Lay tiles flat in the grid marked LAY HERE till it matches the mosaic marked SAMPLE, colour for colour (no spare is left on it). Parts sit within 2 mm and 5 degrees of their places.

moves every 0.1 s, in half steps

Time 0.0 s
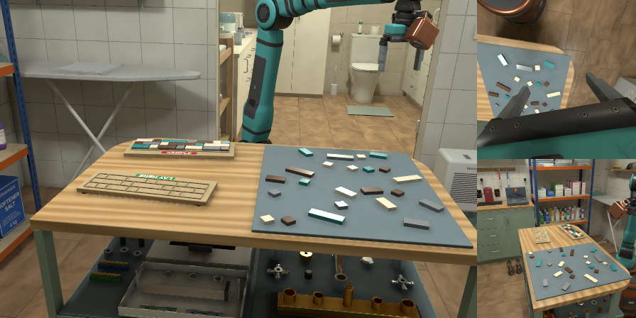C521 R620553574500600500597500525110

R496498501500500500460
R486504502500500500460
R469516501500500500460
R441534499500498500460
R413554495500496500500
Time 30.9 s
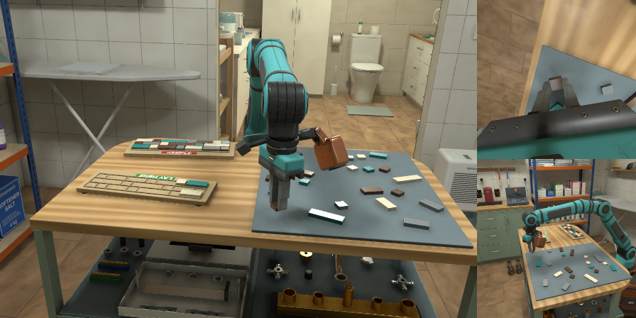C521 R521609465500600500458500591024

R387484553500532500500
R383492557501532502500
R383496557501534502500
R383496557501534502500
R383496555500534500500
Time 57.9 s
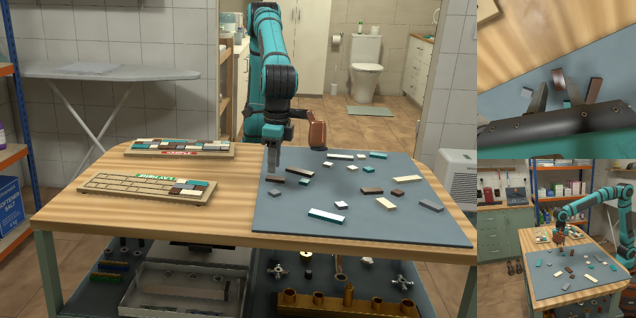C521 R525611517499600500530500595036

R517518507499502498500
hold
hold
hold
R501510502
R502520501500498500500
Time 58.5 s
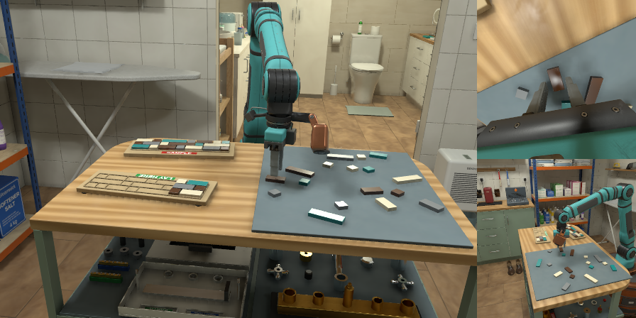C521 R527614517500600500531500595036

R502526501
R501520502
R501510502
hold
hold
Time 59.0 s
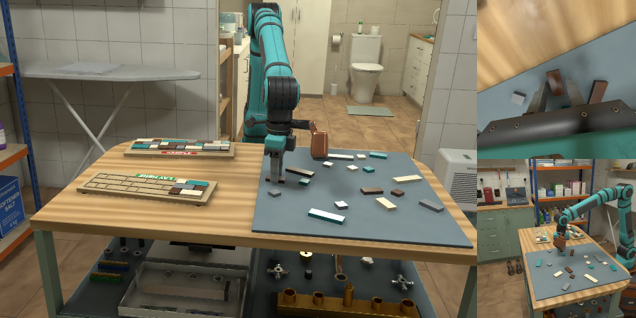C521 R527618517500600500530500595036

R501498502500500500464
hold
hold
hold
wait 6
R496484501
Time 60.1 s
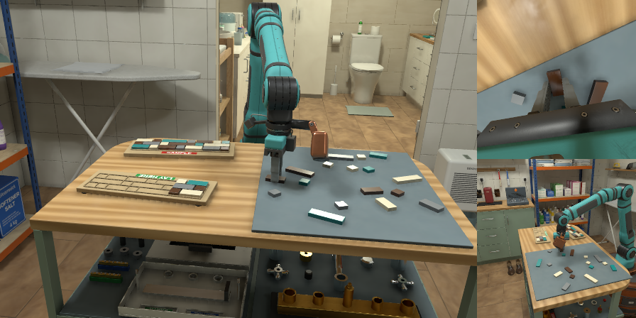C521 R527618517500600500530500595024

R490470501
R466450498500498500500
R438442494500496500500
R407452489
R387468486500496500500
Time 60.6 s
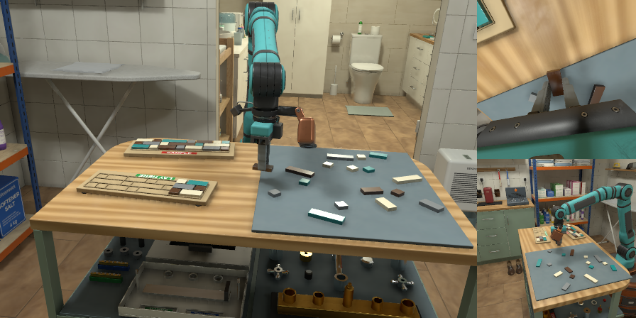C521 R515609516501600500529500596024

R378486485501496502500
R376494484499494502500
R374498484
R374498484499494502500
R374496486
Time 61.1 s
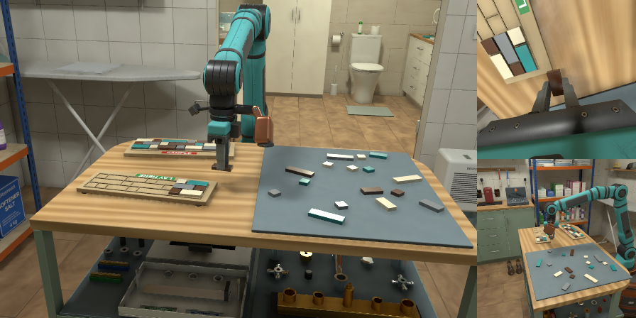C521 R488608512500600500525500597024

R376496486500494500500
R376498486500496500500
R376502486500494500500
R383508486
R398516487501496502500
